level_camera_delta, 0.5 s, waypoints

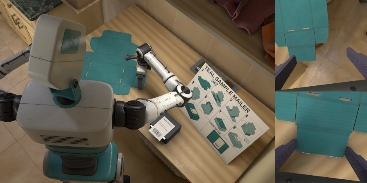R 57 1416 887, 0 100 0, 20 0 98, 124. L -370 1295 855, 18 97 18, -17 21 -96, 128. Base. Camera 1430, 2 87 49, 100 -2 0

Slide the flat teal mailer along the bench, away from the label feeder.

R499499500500500500504 L522515497497500502448
